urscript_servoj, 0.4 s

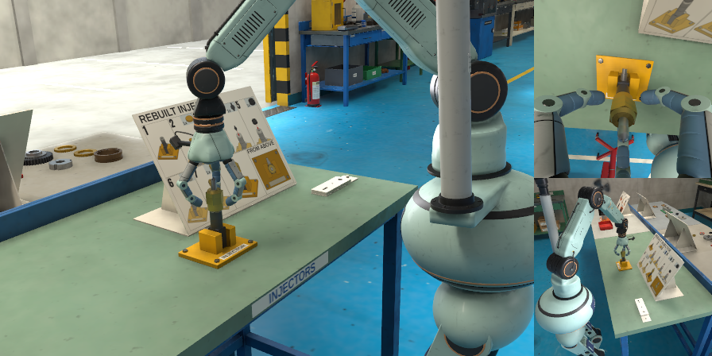R joints -42 34 99 -4 44 159, 379 349 965, -1 0 -100, -41 -91 0, 56, tips 0 -36 137, 31 17 137, -31 18 137. Torso joints 316. Base. Camera -399 1185 1382, 58 -75 -31, -80 -60 -4
servoj([-0.7385, 0.5919, 1.7293, -0.0708, 0.7687, 2.7805])
rq_move(155)
set_thumb([0.000, -0.036, 0.137])
set_index([0.031, 0.017, 0.137])
set_middle([-0.031, 0.018, 0.137])
set_torso([0.316])
set_base([0.000, 0.000, 0.0000])

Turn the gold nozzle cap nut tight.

servoj([-0.7402, 0.5644, 1.7230, -0.0685, 0.8022, 2.7785])
rq_move(132)
set_thumb([0.000, -0.042, 0.145])
set_index([0.037, 0.022, 0.146])
set_middle([-0.037, 0.021, 0.145])
set_base([0.000, 0.000, 0.0001])
